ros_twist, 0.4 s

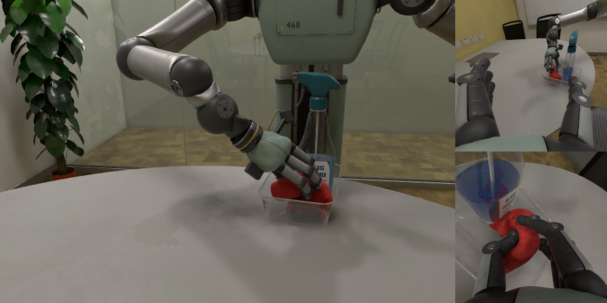R 505 -5 69, -19 73 -65, 71 56 42, 11, tips 0 -15 144, 23 -13 140, 0 14 147, -23 0 144. L 474 298 282, 44 -89 -15, -89 -40 -24, 126, tips 0 76 145, 23 -74 147, 0 -74 147, -23 -74 147. Camera 1219 -26 392, -92 -18 -34, -19 98 -3

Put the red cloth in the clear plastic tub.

right_twist: {linear: {x: -0.001, y: 0.004, z: -0.005}, angular: {x: 0.00, y: 0.00, z: 0.00}}
right_gripper: {position: 0.000}
right_thumb: {thumb_x: 0.000, thumb_y: 0.000, thumb_z: 0.000}
right_index: {index_x: 0.000, index_y: 0.000, index_z: 0.000}
right_middle: {middle_x: 0.000, middle_y: 0.000, middle_z: 0.000}
right_ring: {ring_x: 0.000, ring_y: 0.000, ring_z: 0.000}
left_twist: {linear: {x: 0.000, y: 0.000, z: 0.000}, angular: {x: 0.00, y: 0.00, z: 0.00}}
left_gripper: {position: 0.126}
left_thumb: {thumb_x: 0.000, thumb_y: 0.000, thumb_z: 0.000}
left_index: {index_x: 0.000, index_y: 0.000, index_z: 0.000}
left_middle: {middle_x: 0.000, middle_y: 0.000, middle_z: 0.000}
left_ring: {ring_x: 0.000, ring_y: 0.000, ring_z: 0.000}
